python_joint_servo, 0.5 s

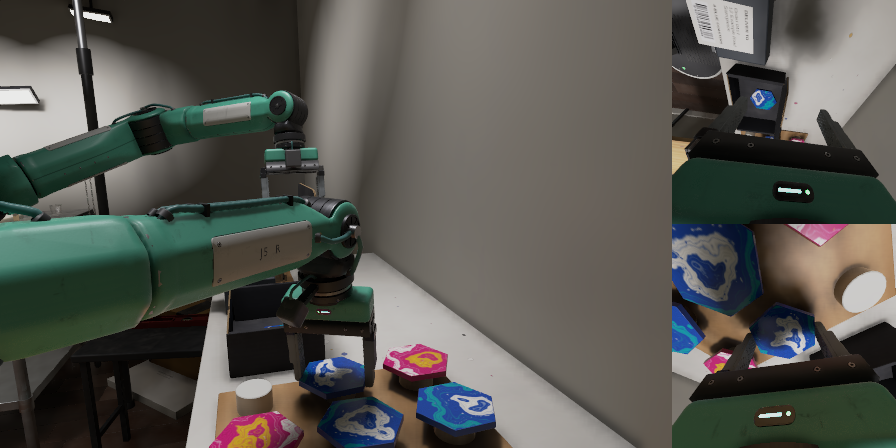R joints 91 36 -93 80 94 -79 -21, 706 -204 48, 7 13 -99, -90 44 0, 86. L joints 114 29 -107 68 120 -86 -54, 715 178 227, 0 -21 -98, 100 -2 0, 104. Torso joints 526. Base. Camera 593 -729 345, 22 96 -17, 97 -23 -3
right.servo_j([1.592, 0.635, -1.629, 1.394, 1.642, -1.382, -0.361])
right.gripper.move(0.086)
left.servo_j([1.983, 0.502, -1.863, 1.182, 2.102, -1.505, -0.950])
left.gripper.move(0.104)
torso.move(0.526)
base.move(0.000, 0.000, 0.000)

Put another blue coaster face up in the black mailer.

right.servo_j([1.636, 0.640, -1.600, 1.410, 1.664, -1.443, -0.320])
right.gripper.move(0.075)
left.servo_j([1.983, 0.503, -1.862, 1.183, 2.103, -1.505, -0.949])
